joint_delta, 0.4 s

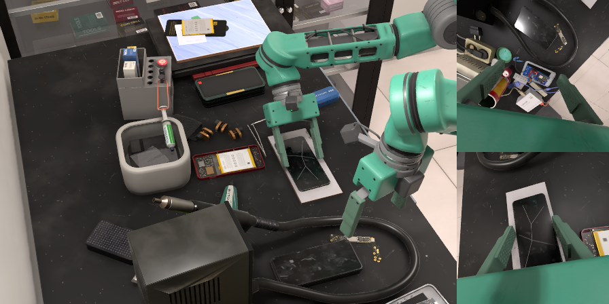R joints 34 -42 49 78 84 -119 117, 325 -253 782, 24 67 -70, 94 -33 0, 71. L joints -20 -15 84 46 128 142 -127, 467 54 1002, 7 -8 -99, -100 4 -7, 104. Torso joints 314. Base. Camera 1037 434 1807, -42 -56 -71, -79 61 -2

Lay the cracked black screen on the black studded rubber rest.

R499459555537537445568496 B500500500
